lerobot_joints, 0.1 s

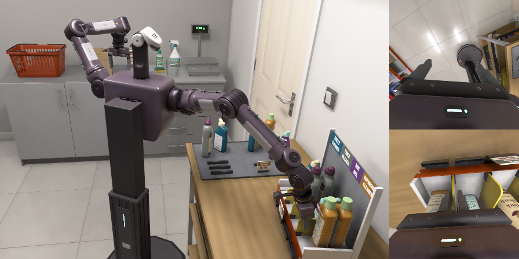R joints 54 129 -133 60 -7 43 127, -156 -806 116, 9 -24 -97, 94 34 0, 18. L joints -6 145 18 100 -84 55 115, 414 357 414, 0 0 -100, 0 -100 0, 110. Torso joints 859. Base. Camera -1162 -723 959, 83 31 -45, 37 -93 3
{"right_j1.pos": 54.3, "right_j2.pos": 129.2, "right_j3.pos": -133.4, "right_j4.pos": 59.6, "right_j5.pos": -6.7, "right_j6.pos": 42.8, "right_j7.pos": 126.7, "right_grip.pos": 16, "left_j1.pos": -6.0, "left_j2.pos": 145.1, "left_j3.pos": 18.0, "left_j4.pos": 99.6, "left_j5.pos": -83.9, "left_j6.pos": 54.9, "left_j7.pos": 115.2, "left_grip.pos": 100, "t1.pos": 859.0, "forward.pos": 0.0, "left.pos": 0.0, "turn_left.pos": 0.0}

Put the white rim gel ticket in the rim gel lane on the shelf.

{"right_j1.pos": 54.3, "right_j2.pos": 129.2, "right_j3.pos": -133.4, "right_j4.pos": 59.6, "right_j5.pos": -6.7, "right_j6.pos": 42.9, "right_j7.pos": 126.7, "right_grip.pos": 16, "left_j1.pos": -6.0, "left_j2.pos": 145.1, "left_j3.pos": 18.0, "left_j4.pos": 99.6, "left_j5.pos": -83.9, "left_j6.pos": 54.9, "left_j7.pos": 115.2, "left_grip.pos": 100, "t1.pos": 859.0, "forward.pos": -0.1, "left.pos": 0.0, "turn_left.pos": 0.0}
